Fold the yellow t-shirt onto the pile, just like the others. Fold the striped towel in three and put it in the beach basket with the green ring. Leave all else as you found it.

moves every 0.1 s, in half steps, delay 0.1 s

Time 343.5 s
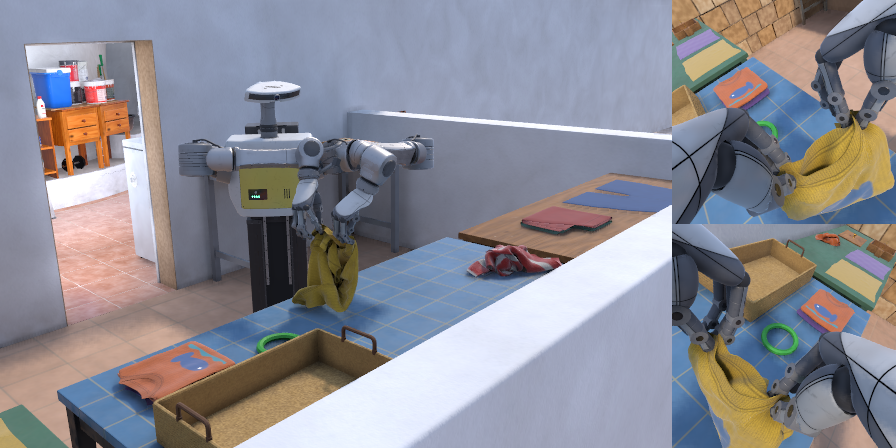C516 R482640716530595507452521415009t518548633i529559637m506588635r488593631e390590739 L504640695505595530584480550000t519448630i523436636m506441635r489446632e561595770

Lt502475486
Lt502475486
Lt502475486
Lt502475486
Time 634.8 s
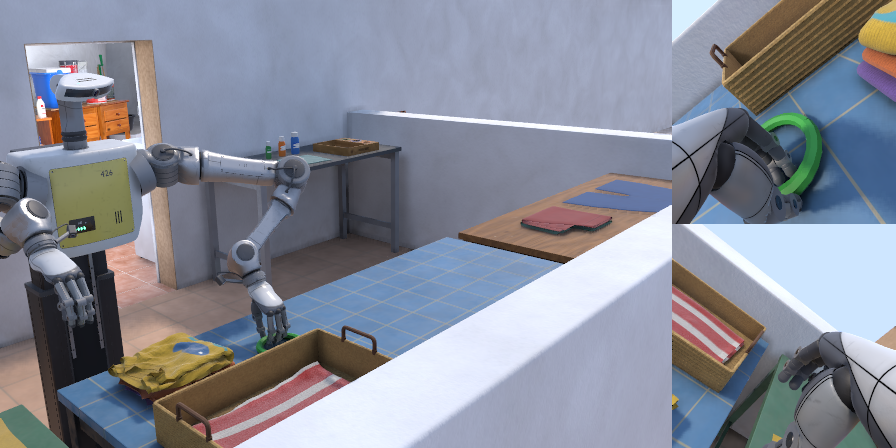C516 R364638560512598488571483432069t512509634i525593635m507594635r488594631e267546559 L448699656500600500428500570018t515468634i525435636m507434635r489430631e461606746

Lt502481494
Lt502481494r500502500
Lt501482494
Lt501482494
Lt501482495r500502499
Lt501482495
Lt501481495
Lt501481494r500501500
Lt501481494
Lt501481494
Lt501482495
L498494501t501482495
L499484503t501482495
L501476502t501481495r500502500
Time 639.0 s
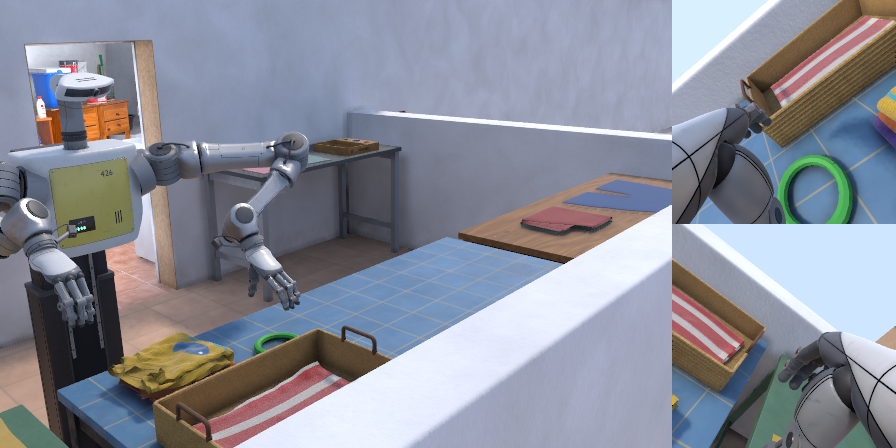C516 R364638560512598488571483432069t512509634i525593635m507594635r488594631e267546559 L449672652500600500428500570104t507522628i525358612m507357613r489357608e462588747

hold
Lt500498501
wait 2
Lt501495502i503503504m499503505r494503505
hold
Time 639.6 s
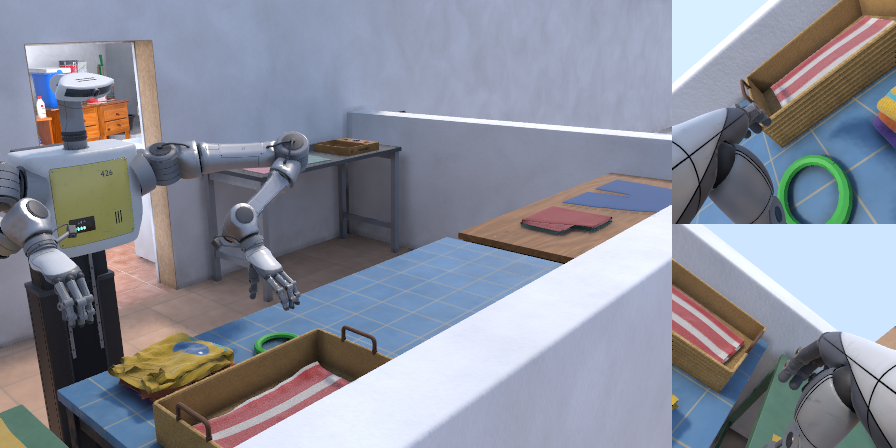C516 R364638560512598488571483432069t512509634i525593635m507594635r488594631e267546559 L449672652500600500428500570104t508517631i525358612m507357613r489357608e462588747

Li502503504
Li500503504m499503505r499503504
Lm500503504r501503504
Li500501501m500503504r501503504
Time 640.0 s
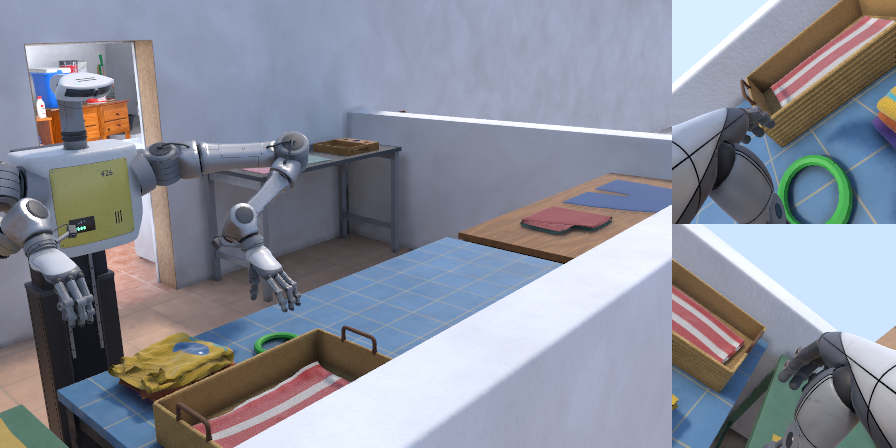C516 R364638560512598488571483432069t512509634i525593635m507594635r488594631e267546559 L449672652500600500428500570104t508512632i527361618m505361619r483361614e462588747

Li500498499m500503504r501503504
Lm500503504r500502503
Lm500503504r500500502
Li500498500m500502503r500498500
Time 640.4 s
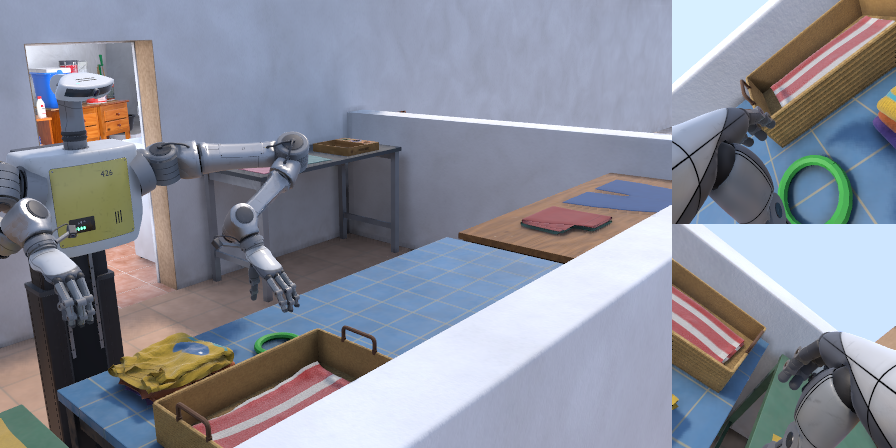C516 R364638560512598488571483432069t512509634i525593635m507594635r488594631e267546559 L449672652500600500428500570104t509512632i527360617m505364624r484364619e462588747

Li500498500m500500502r500497499
Li500498499m500498501r500496498
L498502501i500496497m500497500
L504520499503500503500i500495496m500496499r499497498
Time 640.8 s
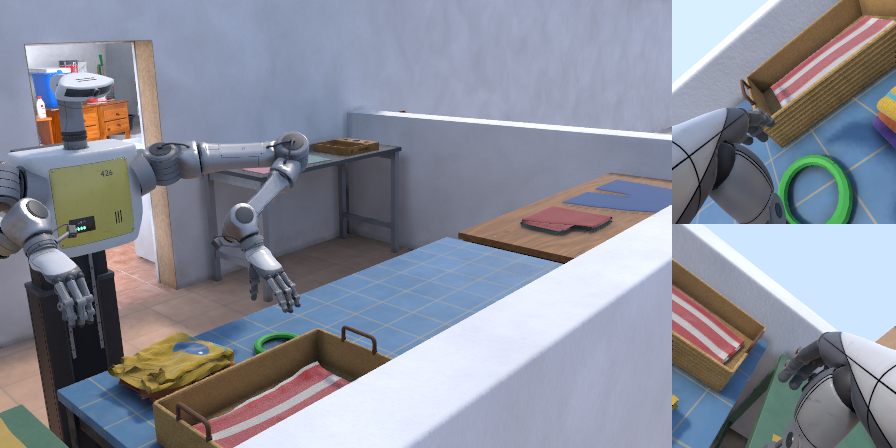C516 R364638560512598488571483432069t512509634i525593635m507594635r488594631e267546559 L449672652500600500428500570104t509511633i528358617m505364627r484360618e462588747

L509540495507500508500m500496499r499497499
L513550494508500510500i500498498m500496499
L513552494507500508500m500497499r500498499
L513552494509500508500m500497499r500497498
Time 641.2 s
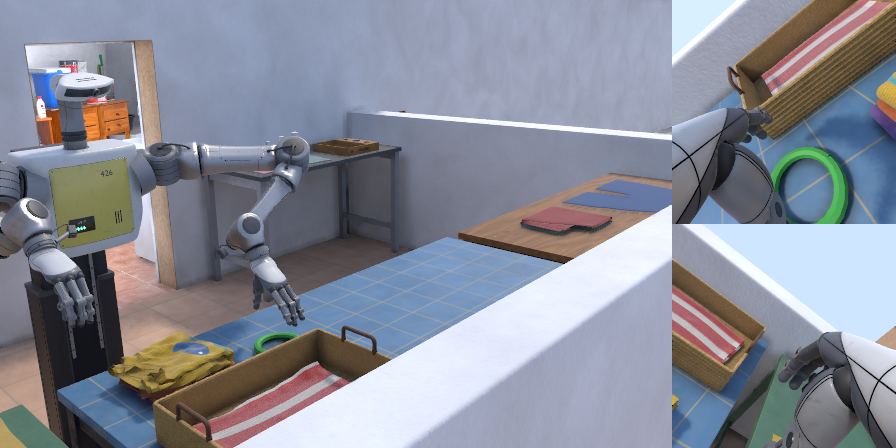C516 R364638560512598488571483432069t512509634i525593635m507594635r488594631e267546559 L451681651494600505429492570104t508512632i528353613m505359626r483356616e463592744

L511546494507500508500m500497499r500496498e504516467
L505528496504498505500r500497498
L502508499m500497499r500497498
hold
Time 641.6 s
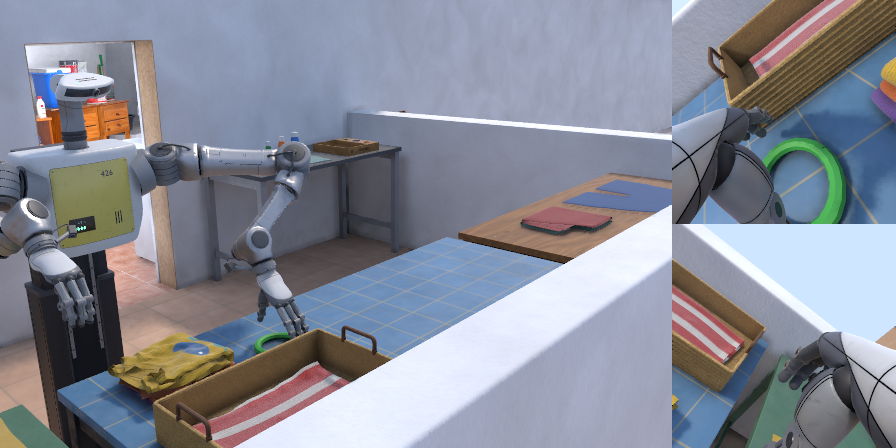C516 R364638560512598488571483432069t512509634i525593635m507594635r488594631e267546559 L453689650489599510429486569104t509512632i528353613m505356625r483352614e464595739

Lm500497499r500499499
Lt500503498i498518514m501522507r505525514
Lt499508495i497523516m501523506r506522512
Lt499512494i498516510m501514501r505516506
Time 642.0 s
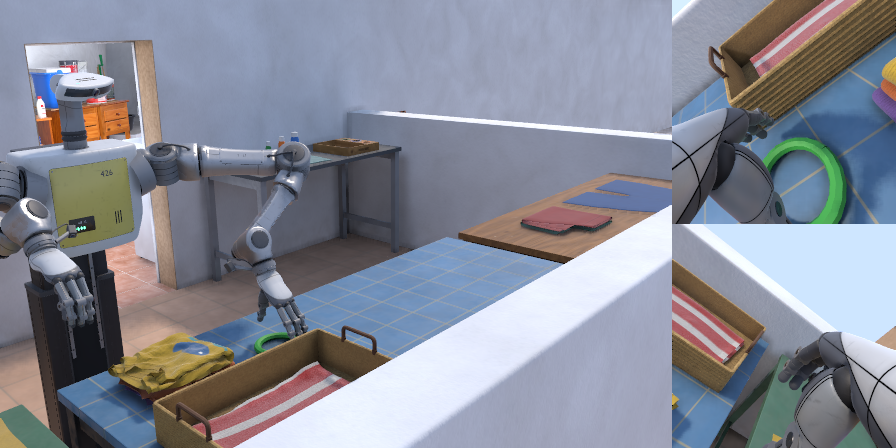C516 R363638560512598488571483432069t512509634i525593635m507594635r488594631e267546559 L453689650490599510429486569104t508514631i527361620m506366629r486364621e464595739

Lt498514494i499503500m500496495r502497496
Lt499512493i500493494m500495494r500496495
Lt499511492i499494494m500495494r500492492
Lt499510491i500491491m500494492r500491491
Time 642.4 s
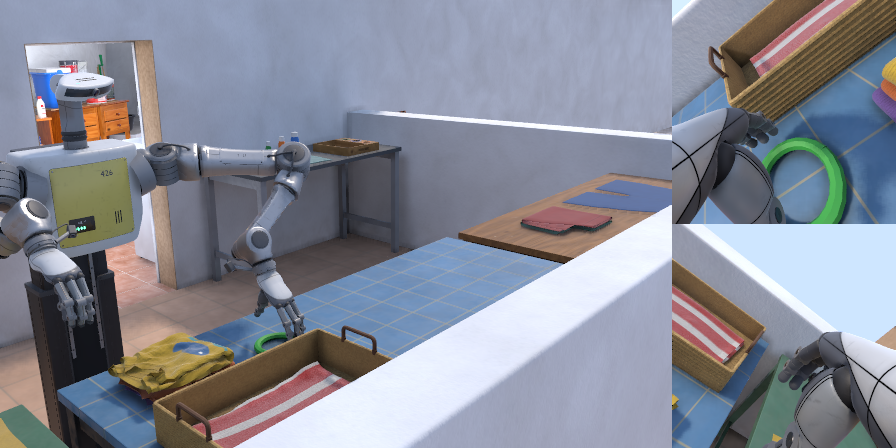C516 R364638560512598488571483432069t512509634i525593635m507594635r488594631e267546559 L453689650490599510429486569104t506530623i525368623m506370625r489368620e464595739

Lt499508493i500491490m500490491r500494493
Li500492492r500494494
Lm500493494r500495495
Lt500496505
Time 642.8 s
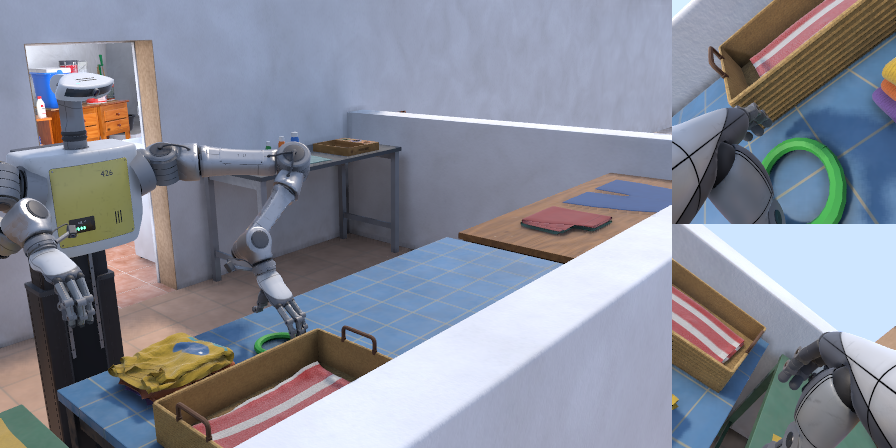C516 R364638560512598488571483432069t512509634i525593635m507594635r488594631e267546559 L453689650490599510429486569104t506539615i525359612m506360615r489360611e464595739

Lt501487511
Lt502484512
Lt502485509
Lt501490505
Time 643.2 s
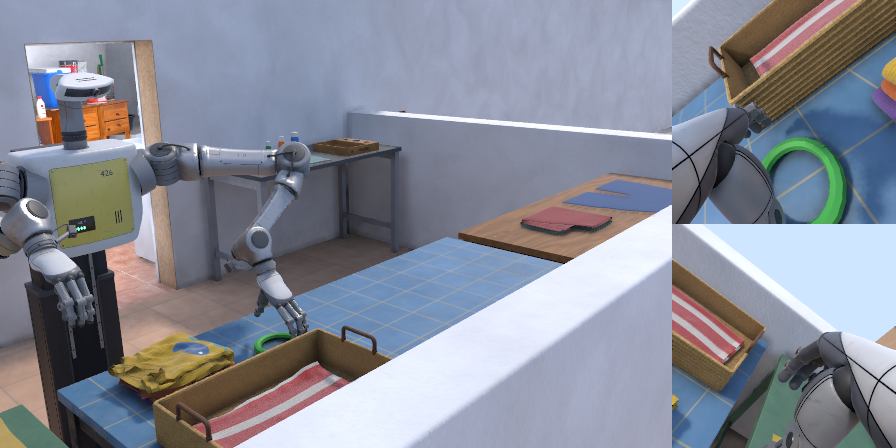C516 R364638560512598488571483432069t512509634i525593635m507594635r488594631e267546559 L453689650490599510429486569104t507525626i525358612m506357612r489357608e464595739

Lt501494503
hold
hold
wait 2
L499512503497502503500
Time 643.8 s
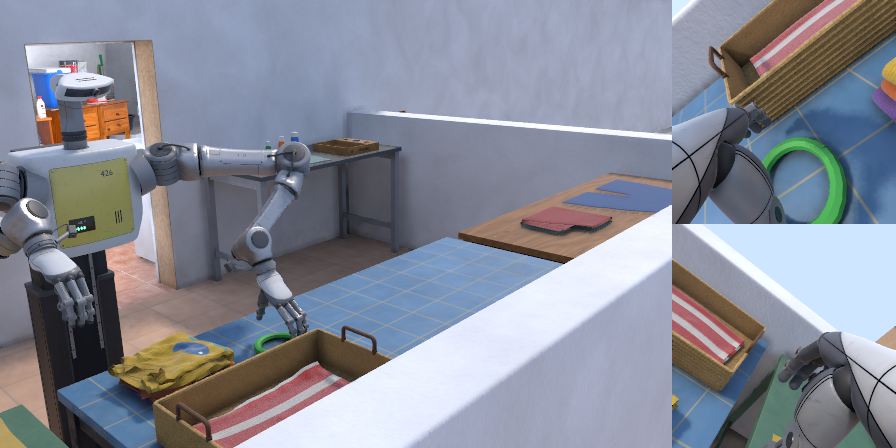C516 R364638560512598488571483432069t512509634i525593635m507594635r488594631e267546559 L453689650490599510429486569104t508517630i525358612m506357612r489357608e464595739

L499528503492502507500
L501534504489500510500
L501532504490500509500
L501524504493500504500
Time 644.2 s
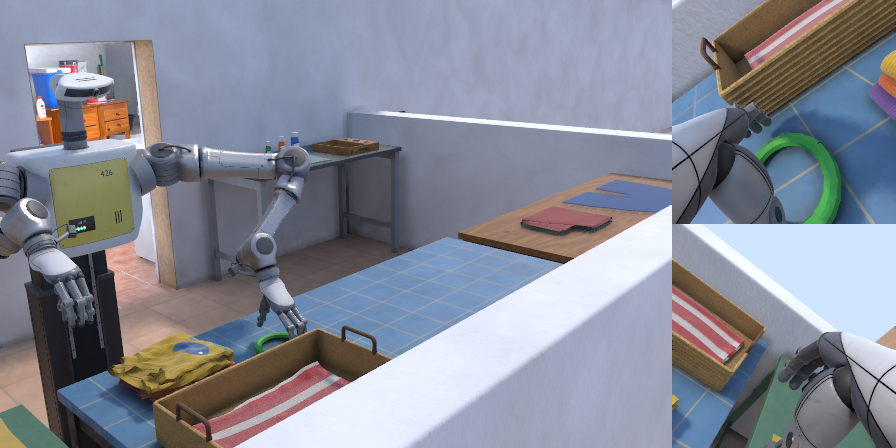C516 R364638560512598488571483432069t512509634i525593635m507594635r488594631e267546559 L453695650484599504430486570104t508517630i525358612m506357612r489356608e463599742

L499518503
L498514501
L498514501
L498514501
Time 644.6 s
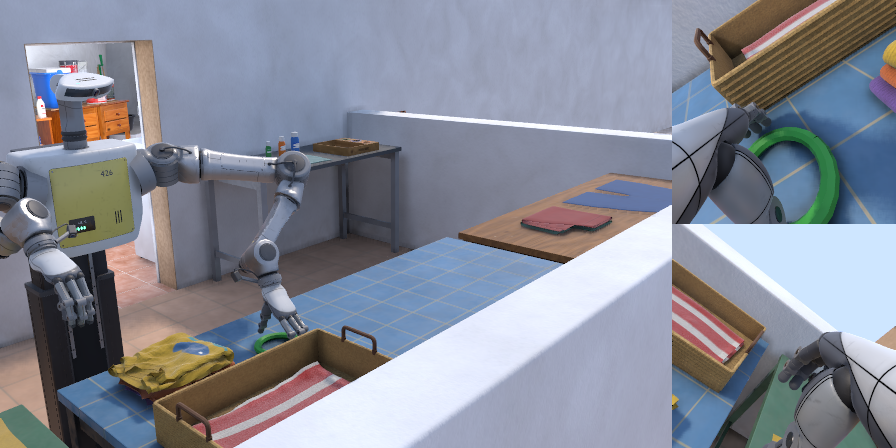C516 R364638560512598488571483432069t512509634i525593635m507594635r488594631e267546559 L453699650483599502430486570104t508517630i525358612m506357612r489356608e462603743

L498514501
hold
hold
hold
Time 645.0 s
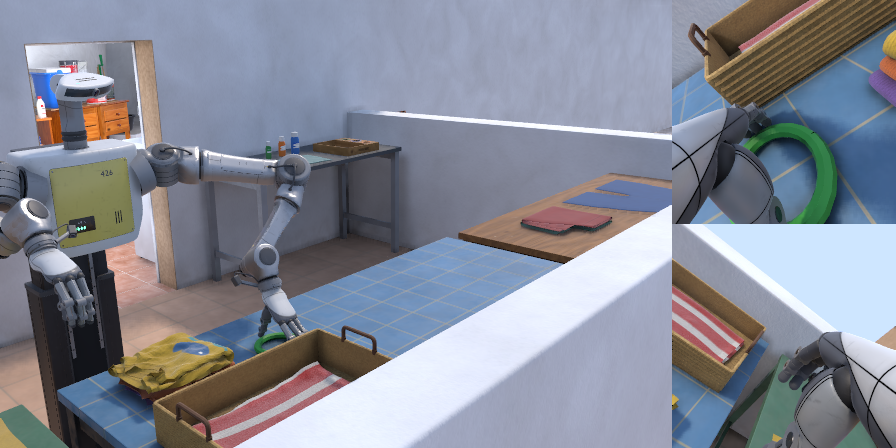C516 R364638560512598488571483432069t512509634i525593635m507594635r488594631e267546559 L453701650483599502430487570104t508517630i525358612m506357612r489356608e462605743

Lt501492502
Lt502488504
Lt501491503
Lt500500501
hold
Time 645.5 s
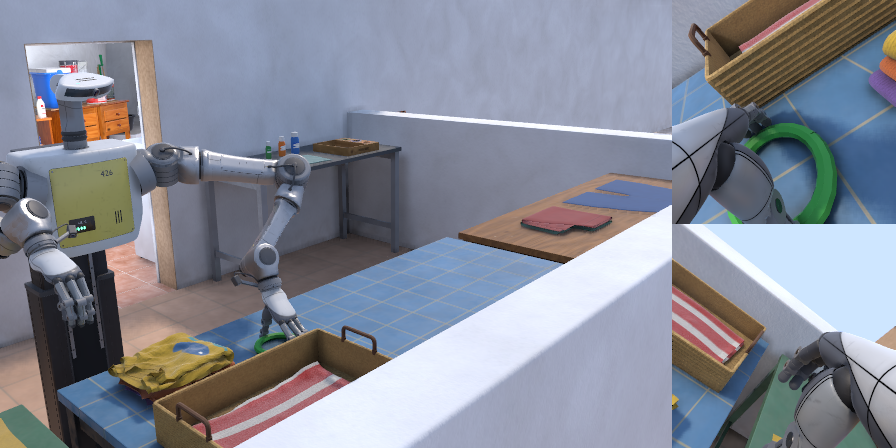C516 R364638560512598488571483432069t512509634i525593635m507594635r488594631e267546559 L453701650483599502430487570104t509508633i525358612m506357612r489356608e462605743

hold
Lt500498500
Lt501495501
Lt501496501
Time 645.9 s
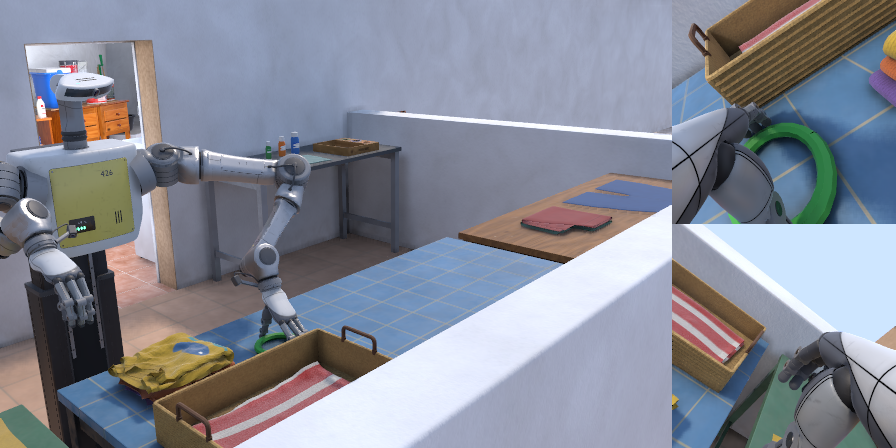C516 R364638560512598488571483432069t512509634i525593635m507594635r488594631e267546559 L453701650483599502430487570104t509510633i525358612m506357612r489356608e462605743

Lt500503499
hold
hold
L498500501t500501500
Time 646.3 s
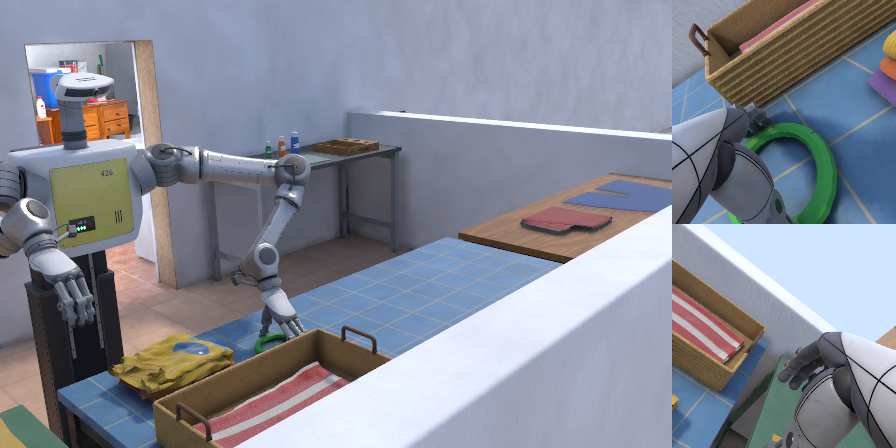C516 R364638560512598488571483432069t512509634i525593635m507594635r488594631e267546559 L453701650483599502430487570104t509511632i525358612m506357612r489356608e462605743

hold
hold
L497498503
L497500503
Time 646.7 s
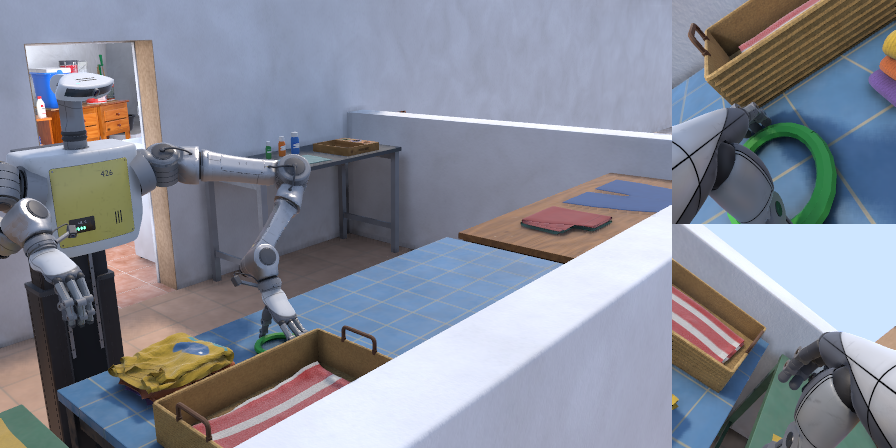C516 R364638560512598488571483432069t512509634i525593635m507594635r488594631e267546559 L453701650483599502430487570104t509511632i525358612m506357612r489356608e462605743

hold
hold
L499498503
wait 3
Lt500502499
Lt500501500
hold
hold
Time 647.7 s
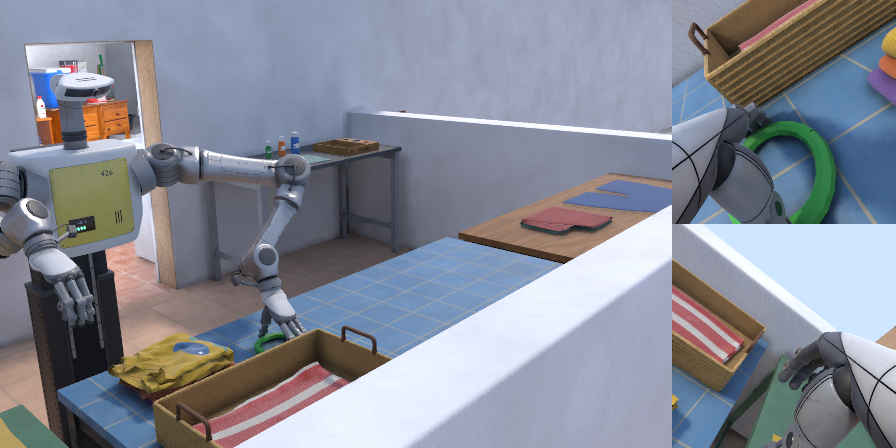C516 R364638560512598488571483432069t512509634i525593635m507594635r488594631e267546559 L453702650483599502430487570104t508513632i525358612m506357612r489356608e462605743

Lt501496501
hold
Lt500498500
Lt500503499
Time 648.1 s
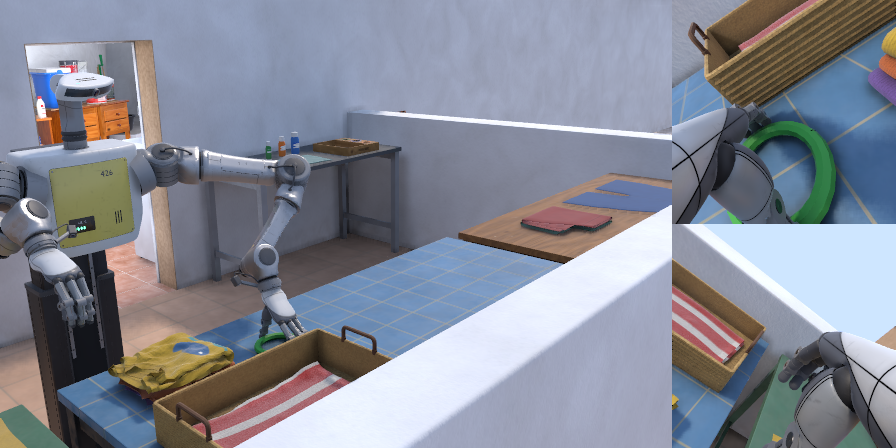C516 R364638560512598488571483432069t512509634i525593635m507594635r488594631e267546559 L453702650483599502430487570104t509510633i525358612m506357612r489356608e462605743

hold
Lt500503499
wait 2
L498496501t500501500
L498494501501498502500
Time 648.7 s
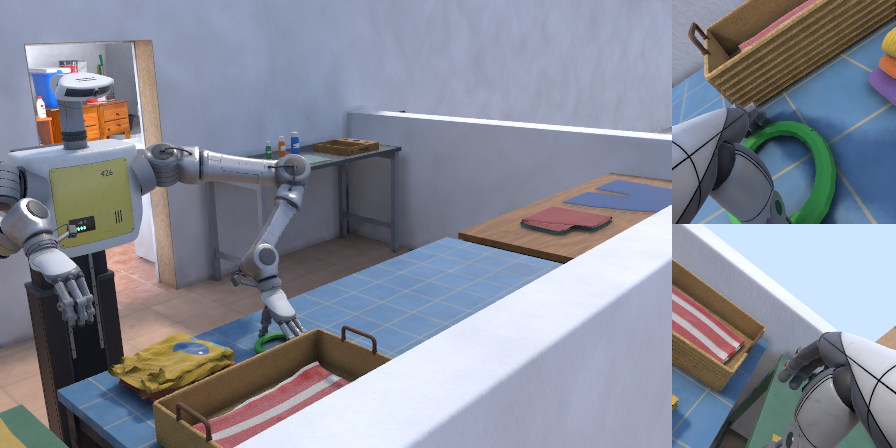C516 R364638560512598488571483432069t512509634i525593635m507594635r488594631e267546559 L453702650483599502430487570104t508513632i525358612m506357612r489356608e462605743

L498492501
L498492501t500498501
L499492503t500497501
L499492503t500497501
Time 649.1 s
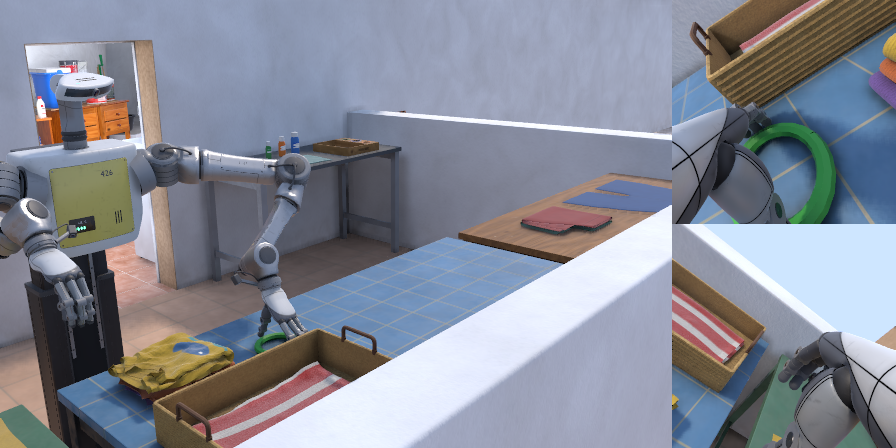C516 R364638560512598488571483432069t512509634i525593635m507594635r488594631e267546559 L453700650482598502430486570104t508513632i525358612m506357612r489356608e462604743

L498492501t500497500
L498492501t500499500
Lt500501500
Lt500503499
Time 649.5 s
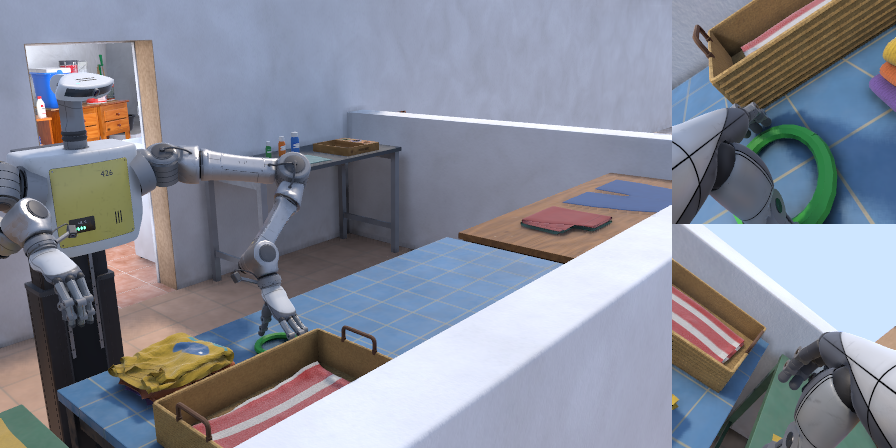C516 R364638560512598488571483432069t512509634i525593635m507594635r488594631e267546559 L453699650482598502430486570104t509510633i525358612m506357612r489356608e462603743

hold
Lt500499500
L496496501t500502500
L495488504499500498500
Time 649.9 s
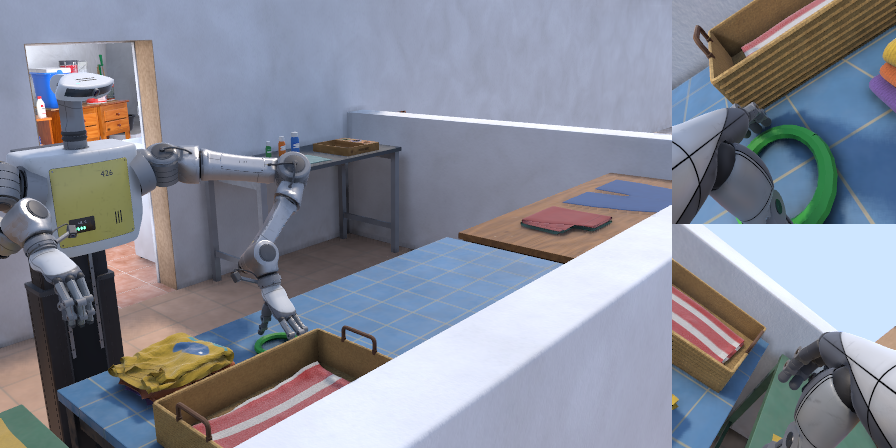C516 R364638560512598488571483432069t512509634i525593635m507594635r488594631e267546559 L453699650482598502430486570104t509512632i525358612m506357612r489356608e462603743

L495480504498500494500t500501500e502486499
L496474506499500492500t501494501e502484499
L492472509499500492500t501494501
L485470518499500490500t500498500
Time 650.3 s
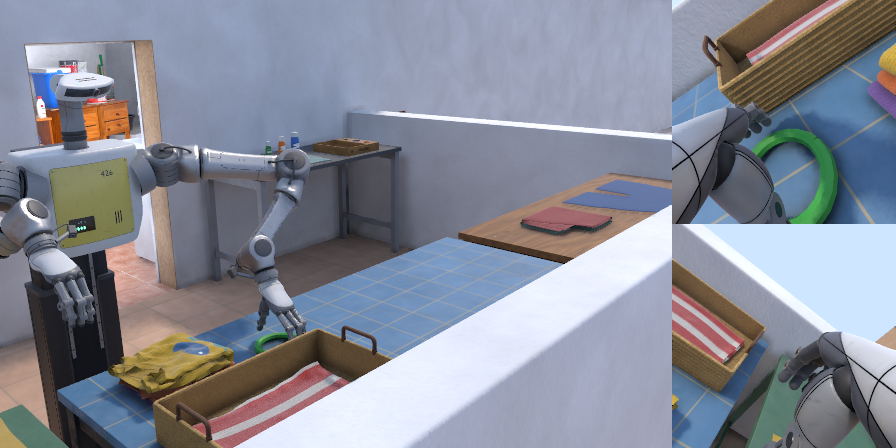C516 R364638560512598488571483432069t512509634i525593635m507594635r488594631e267546559 L452695651487599502429489570104t509511632i525358612m506357612r489356608e462601744

L478468528498500486500t500503499
L476466535499500484500t499503500
L477466533499500484500t499503499
L484480522
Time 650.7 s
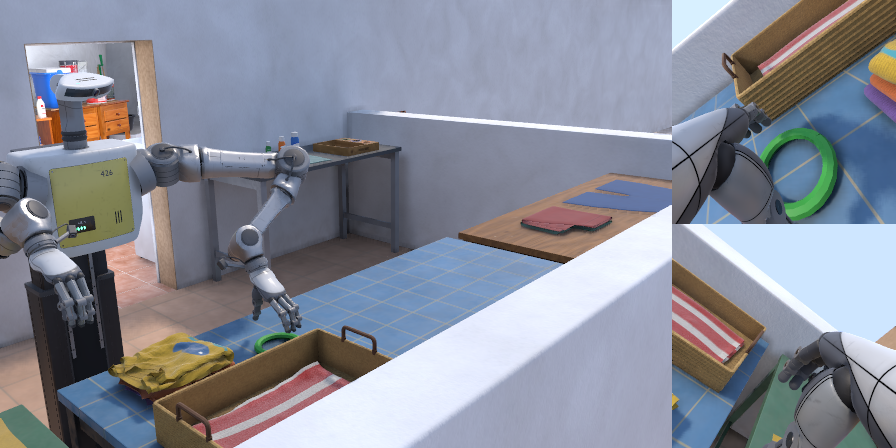C516 R364638560512598488571483432069t512509634i525593635m507594635r488594631e267546559 L449689656496600500428497570104t509511632i525358612m506357612r489356608e461600749

L494494508499500498500t500498500
Lt500500501
Lt500502500
L498498501
